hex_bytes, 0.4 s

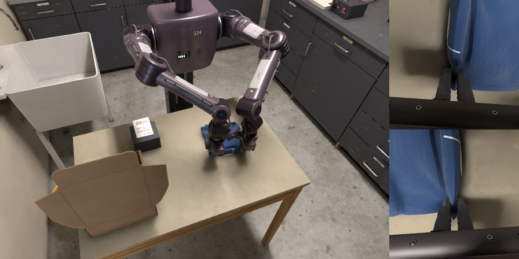R 85 938 709, -3 98 17, 20 17 -96, 9. L 216 939 735, -3 98 17, -21 -17 96, 8. Base. Camera 1759, 0 74 67, 100 0 0

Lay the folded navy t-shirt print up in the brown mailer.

80477967F7447F3805EE97F98A367E8AD8077FFEE1800800800
